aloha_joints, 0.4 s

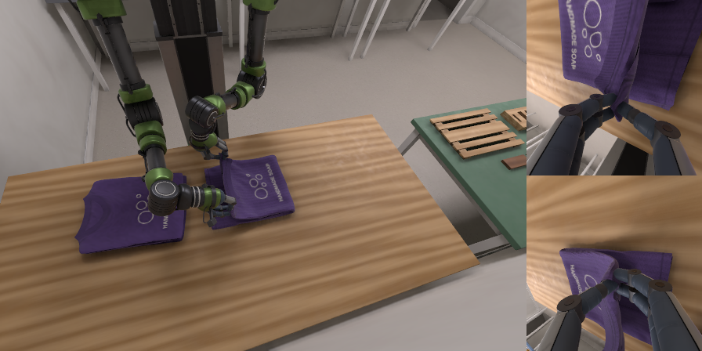R joints -6 16 83 67 -87 101, 564 -3 912, 1 47 -88, -1 -88 -47, 0, tips 0 -3 143, 12 8 146, -12 9 146. L joints -44 -2 116 9 -106 136, 339 19 912, 0 47 -88, -1 -88 -47, 0, tips 0 12 143, 12 -5 145, -12 -5 147. Torso joints 669. Base. Camera 899 -45 1663, -49 22 -84, 29 95 8
[-0.760, -0.029, 2.029, 0.158, -1.852, 2.378, 0.00, 0.000, 0.012, 0.143, 0.012, -0.005, 0.145, -0.012, -0.005, 0.147, -0.105, 0.275, 1.455, 1.170, -1.521, 1.757, 0.00, 0.000, -0.003, 0.143, 0.012, 0.008, 0.146, -0.012, 0.009, 0.146, 0.669, 0.000, 0.000, 0.000]

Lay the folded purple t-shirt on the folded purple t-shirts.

[-0.767, -0.030, 2.010, 0.156, -1.832, 2.381, 0.00, 0.000, -0.015, 0.128, 0.012, 0.017, 0.133, -0.012, 0.021, 0.132, -0.094, 0.273, 1.435, 1.182, -1.523, 1.735, 0.00, 0.000, 0.023, 0.125, 0.012, -0.016, 0.133, -0.012, -0.015, 0.133, 0.669, 0.000, 0.000, 0.000]
